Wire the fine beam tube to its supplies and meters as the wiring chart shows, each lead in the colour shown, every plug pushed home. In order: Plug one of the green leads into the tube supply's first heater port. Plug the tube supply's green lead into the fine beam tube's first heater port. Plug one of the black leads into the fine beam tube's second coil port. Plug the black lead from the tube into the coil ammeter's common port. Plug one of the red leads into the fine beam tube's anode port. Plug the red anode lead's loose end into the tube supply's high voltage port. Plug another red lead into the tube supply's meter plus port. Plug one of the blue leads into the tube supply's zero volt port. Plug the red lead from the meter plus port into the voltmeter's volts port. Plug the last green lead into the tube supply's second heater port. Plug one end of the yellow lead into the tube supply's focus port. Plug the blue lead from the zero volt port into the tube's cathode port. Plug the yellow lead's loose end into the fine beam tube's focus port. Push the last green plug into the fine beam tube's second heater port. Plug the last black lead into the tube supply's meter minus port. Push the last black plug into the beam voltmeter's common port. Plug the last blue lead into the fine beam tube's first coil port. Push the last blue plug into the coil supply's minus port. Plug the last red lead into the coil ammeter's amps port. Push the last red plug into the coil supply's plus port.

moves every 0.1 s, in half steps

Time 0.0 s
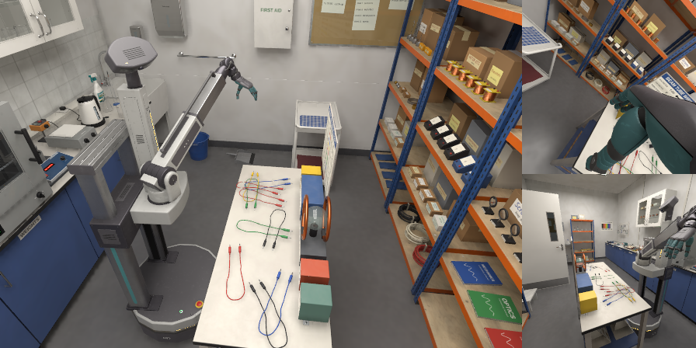C536 R478684699500600499600500496093t515490622i521603619m504605623r487605619l472601598e441645676

R503500498
Rm500499500
R502498496i498500500m500485501r500493502l500498501
Ri496500500m500461494r500464501l501481507
Ri495500500m501442477r501442485l504457503
Rm502448465r503438464l509439482
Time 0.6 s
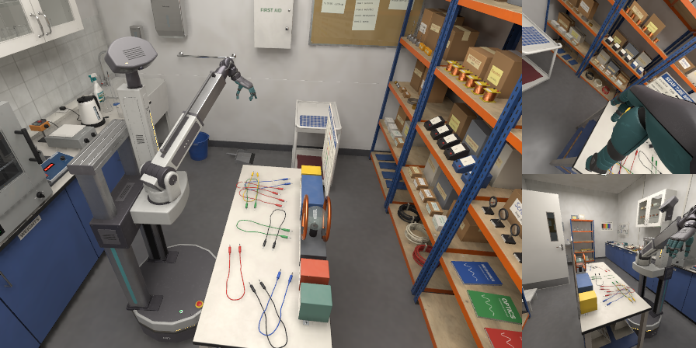C536 R478684698500600499600500496076t515490622i517603619m505557612r487560616l473572605e441645676

Rm502469470r504460461l509450468
Ri499500500m501488483r503482471l507473470
Rm501496493r501495487l503492483
Rr500498494
R503508486500504500500t500504500i500497501l501499497
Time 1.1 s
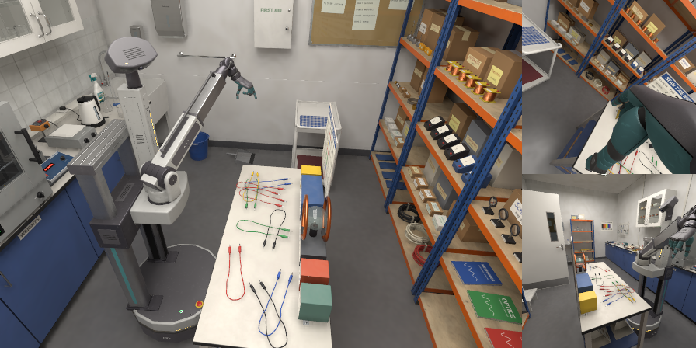C536 R478684698500600499600500495065t515490622i516603619m506536587r491531579l481533572e441645676

R503520472501510502500t500508500i500494502r500500498
R505538445501518502500t500510500i499491503
R506556420500526500500t500511500i499490503
R507568406500532500500t500510496i499489497
R507572399500534500500t500512489i500489491
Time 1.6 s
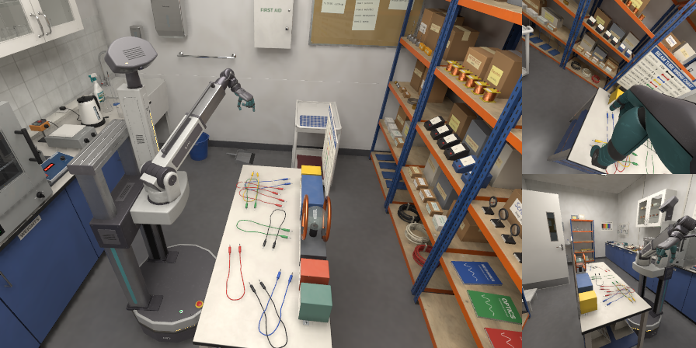C536 R479698679500600500596500473042t515505620i515589621m506536587r491531578l481532571e441657665

R509572398498534501500t500510487i501489485
R509572398498536501500t501509488i502490486
R509572398498536501500t501508492i502490491
R507574396498536501500t501509495i501490497
R509574398498536501500t501510497
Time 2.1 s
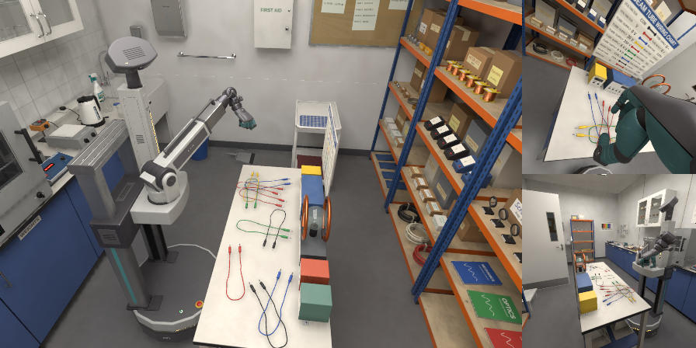C536 R481719651499600501582501443019t517520605i517573605m506536587r491531578l481532571e443675646

R509574398498536501500t501506498i501495500
R509572398498536501500i501496500
R509572398498534501500t500502500
R509572398499534498500t500502500
R509572398499536498500t500499500i500499499
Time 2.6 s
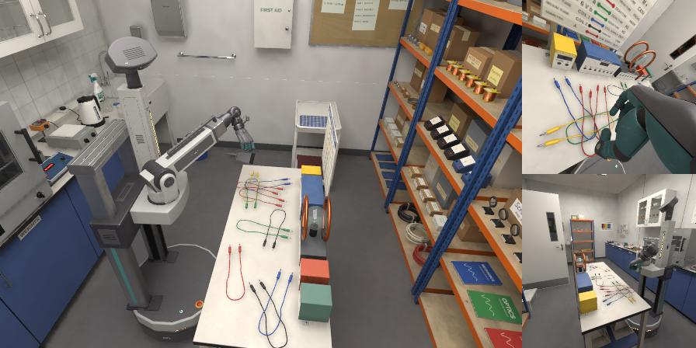C536 R482737626500600501562501421011t517526604i518568606m506536586r491531578l481532571e446693627

R508566408498532501500t500503499i500495498m500500498r500499498l501500498
R507556422498526501500t500501500i499500500m500501500r500500499l501500500
R506542442498520501500t500502500i500498500m499500500
R506528461498514501500i499502501m500500501r500500501
R505514478498508501500i500501500m500500501
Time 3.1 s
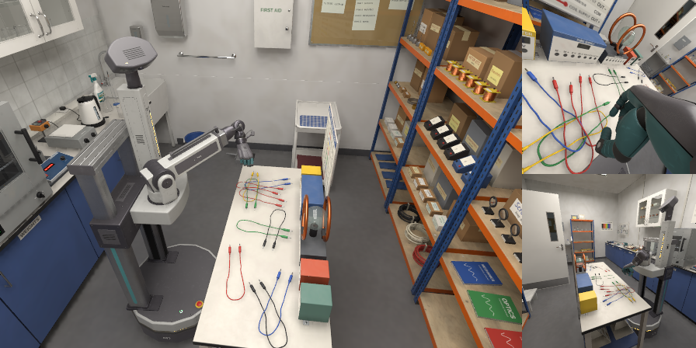C536 R483751607500600500542501409008t517528604i518566605m506536586r491531578l482532570e450705615

R504504491
hold
hold
hold
R501500497
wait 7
R503500498
R505500497
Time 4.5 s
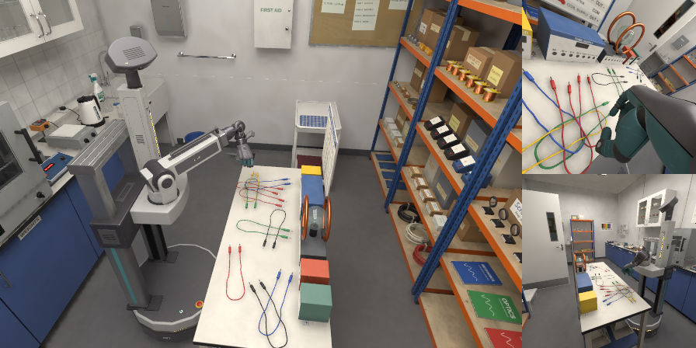C536 R483751607499600500541500409009t517528604i518567605m506536587r491531579l482532571e451706614

hold
hold
R504500495502502499500
R513506483501504497500
R522512464502508496500
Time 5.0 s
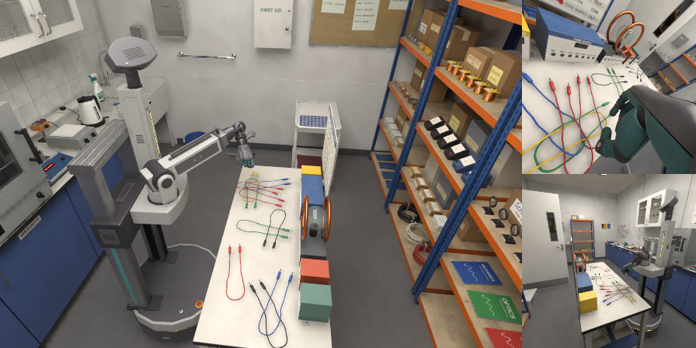C536 R485752605500600500540500408009t517528604i518567605m506536587r491531579l482532571e451706613

R537520443505514492500
R551528423502518489500
R556530413503520486500
R555532408503522486500
R552532406501522487500
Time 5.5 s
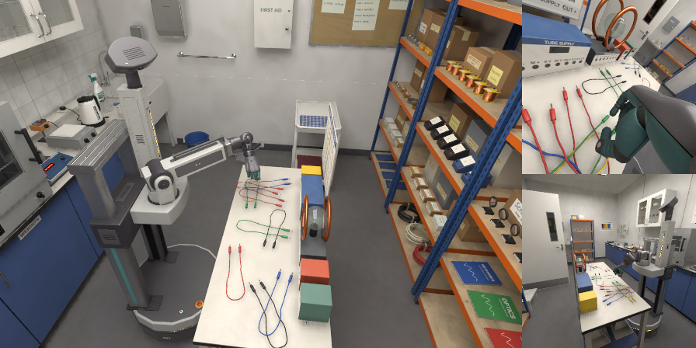C536 R498759585510599503524501403009t517528604i518567605m506536587r491531579l482532571e461712597

R551532404501522487500
R550532402500522486500
R547532402500522486500
R544530401500522486500
R542532402499522487500
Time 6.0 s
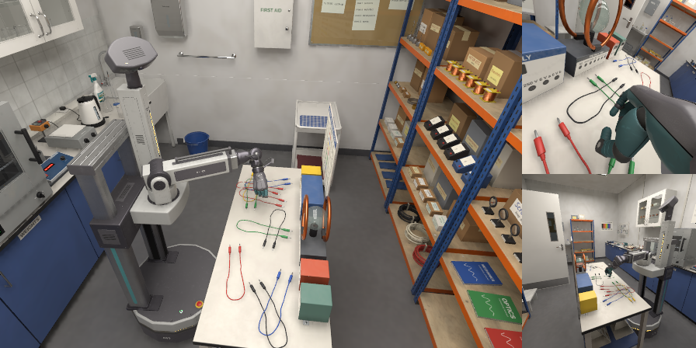C536 R511768559523597502503501400009t517528604i518567605m506536587r491531579l482532571e471721578

R542532402498522485500
R543532404498522485500
R544532406499522487500
R545532407497522488500
R540526418497518488500
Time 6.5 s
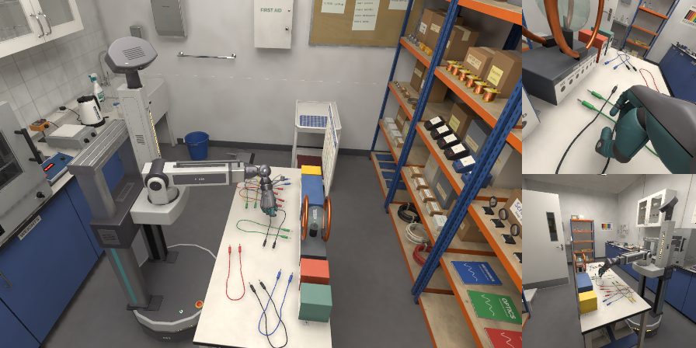C536 R523777533534594495483501401009t517528604i518567605m506536587r491531579l482532571e483730561

R534522431495516489500
R524516452497512492500
R516510469498508497500
R509504485
R504502495499500498500
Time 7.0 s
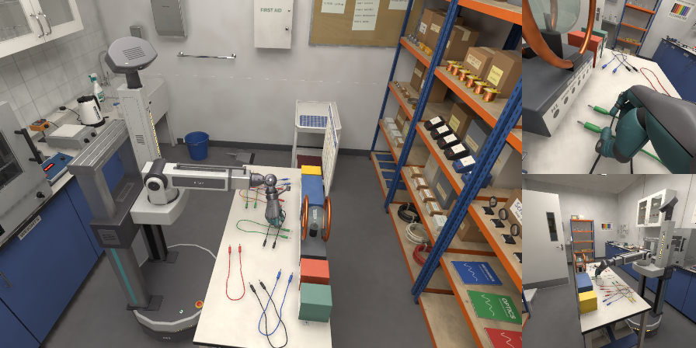C536 R529781521538592490474500403009t517528604i518567605m506536587r491531579l482532571e489734553

hold
hold
hold
R511512495501500497500
R520526494502498492500t500504499i500497499m500499499r500500498l501500499
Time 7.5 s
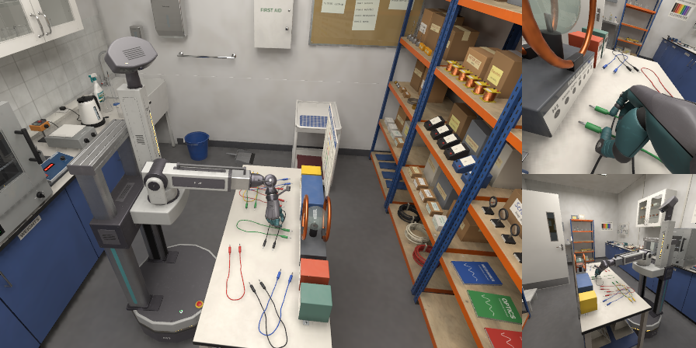C536 R529782521540591490474500403009t517528604i518567605m506536587r491531579l482532571e489735553

R525536494502498489500t500501500i500499500m499500500r500500499l500501500
R525540494502498492500t500502499i500498499m500500499
R517538494501498494500t501506498i501494498m500499497r500499497l501500498
R508532497t500499500i500499500m500500501r500500501l501500501
R502524499t501503499i501496499m500500499r500500499l501500499
